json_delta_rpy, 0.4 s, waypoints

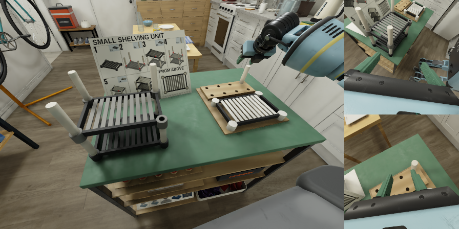R 693 -528 165, 60 -23 -77, -37 -93 0, 49. L 399 274 269, 22 -72 -66, -96 -29 -1, 110. Base. Head -17 46. Camera 214 -24 436, 66 -20 -72, -29 -96 0

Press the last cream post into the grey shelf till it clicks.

{"right": {"position": {"x": 11.8, "y": -52.0, "z": -16.4}, "rotation": {"roll": -0.1, "pitch": -0.7, "yaw": -3.8}}, "left": {"position": {"x": -0.1, "y": 0.1, "z": 0.3}}, "base": {"forward": 0.1, "left": 0.2, "turn_left": 0.0}}
